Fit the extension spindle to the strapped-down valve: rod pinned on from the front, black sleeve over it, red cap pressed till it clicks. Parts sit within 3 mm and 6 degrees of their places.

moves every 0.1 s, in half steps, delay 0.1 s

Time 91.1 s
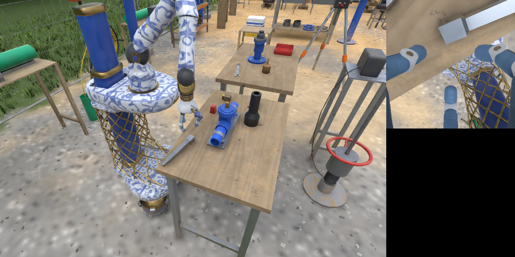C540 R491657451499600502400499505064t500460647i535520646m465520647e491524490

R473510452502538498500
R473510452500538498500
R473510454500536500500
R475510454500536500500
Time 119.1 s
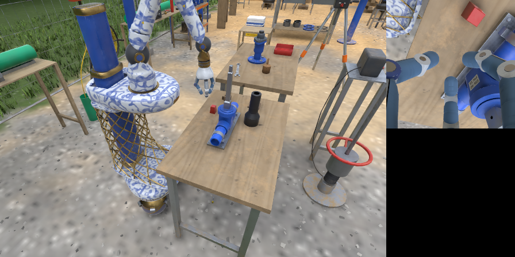C540 R514642503502600498591498459032t500476646i521513647m480512647e470511508

Ri499499500
hold
hold
R492506526500502500500t500497500i503501500m497501500
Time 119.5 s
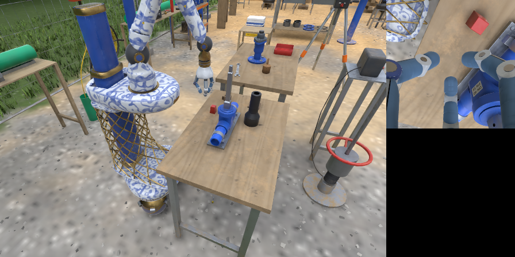C540 R514642504500600500591500459030t500477646i520512647m480512647e471511508

R485514553500504500500t500491500i508504500m492504500
R479520577500506500500t500486500i513507500m488507500
R474524593500508500500t500487500i512507500m488507500
R472526599500508500500
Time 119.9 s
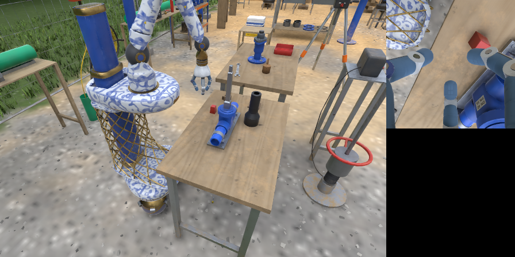C540 R509646519500600499589499454055t500464646i531518647m469518647e471512517

R472526599502506500500
R472526599502506500500
R472526599502506500500
R470526598502506500500
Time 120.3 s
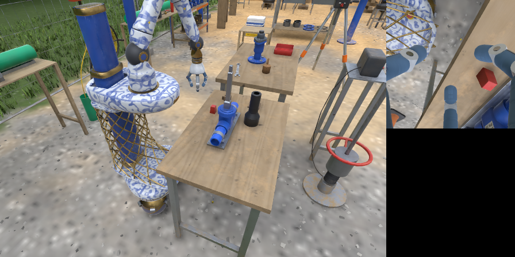C540 R504652539500600499587499451063t500460646i534520647m465520647e471515527

R472524593502506500500
R477518575502506500500
R483514555502504500500
R490508529
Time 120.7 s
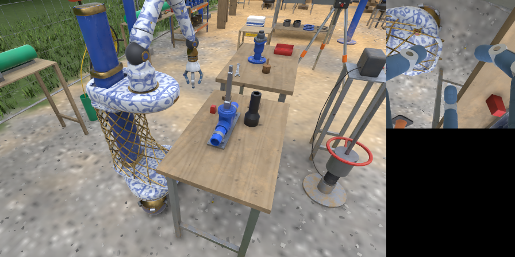C540 R499656557500600499584499446064t500460646i534520647m465520647e468521540

hold
hold
hold
hold
